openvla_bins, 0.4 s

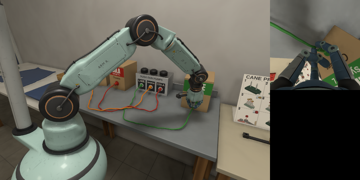R 346 99 852, 19 71 68, 42 -68 59, 18, tips 0 29 100, 11 3 147, -11 2 147. Base. Camera 532, -2 -90 -44

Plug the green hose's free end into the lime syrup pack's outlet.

133 123 134 128 128 128 4 128 128 128 128 128 128 128 128 128 128 128 128
